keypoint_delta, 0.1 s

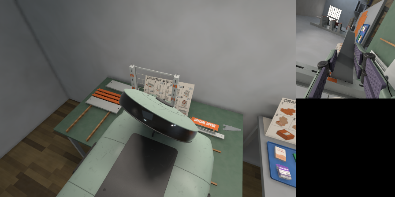R 117 776 711, 91 -1 -41, -14 93 -34, 34. Base. Camera 1796, -2 70 71, 100 2 0

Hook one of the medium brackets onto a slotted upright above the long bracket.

R500507499498511498502489506 B500500500
